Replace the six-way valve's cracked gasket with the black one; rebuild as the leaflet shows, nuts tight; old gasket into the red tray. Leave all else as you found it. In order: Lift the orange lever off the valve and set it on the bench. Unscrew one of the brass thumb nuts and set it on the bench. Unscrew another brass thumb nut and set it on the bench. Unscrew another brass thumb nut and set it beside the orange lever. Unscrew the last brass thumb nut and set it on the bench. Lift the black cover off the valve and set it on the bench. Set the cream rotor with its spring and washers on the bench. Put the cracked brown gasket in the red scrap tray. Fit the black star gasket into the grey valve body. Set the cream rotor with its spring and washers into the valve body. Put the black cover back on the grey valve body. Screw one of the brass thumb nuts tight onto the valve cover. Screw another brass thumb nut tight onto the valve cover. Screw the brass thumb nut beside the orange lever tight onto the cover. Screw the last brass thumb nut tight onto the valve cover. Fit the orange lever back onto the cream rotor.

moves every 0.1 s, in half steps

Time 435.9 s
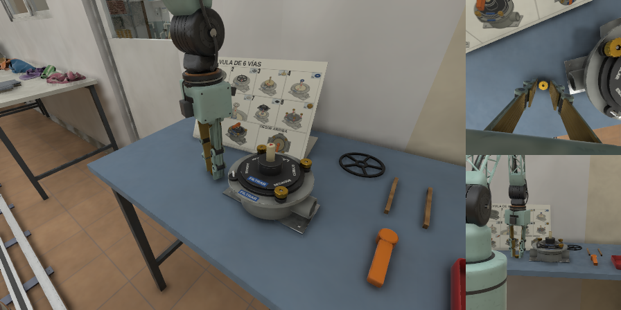C533 R482592380500600500551500414039e453395355

hold
hold
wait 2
R500488500500510500500
R500472500500522500500
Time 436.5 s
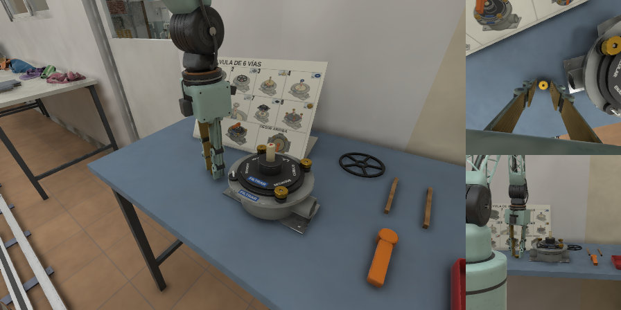C533 R482590380500600500546500411039e453395355

R500446500500538500500
R500426500500554500500
R500416500499564502500
R504418497499568502500
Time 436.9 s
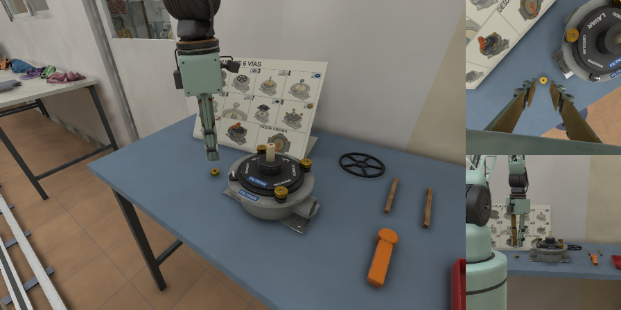C533 R482574380500600500506500400039e445384347

R523428490499570502500
R545436478499570502500
R569446470499568502500
R582454463499568502500
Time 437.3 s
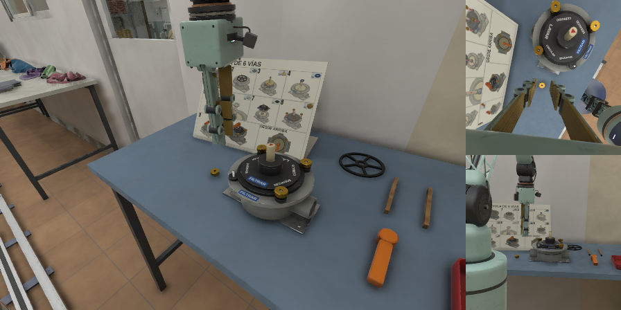C533 R493560375500600500455500411039e442377337

R588460460500570500500
R592466457498570499500
R592466457498568499500
R594468458499568497500
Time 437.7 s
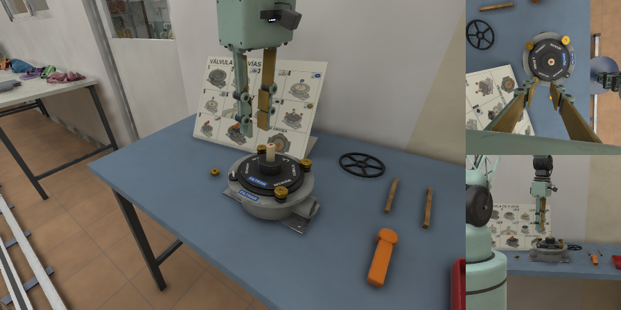C533 R512552366498600501416499446039e448377327

R593468456499570497500
R592472457497570496500
R588482460496568498500
R576496465499568497500
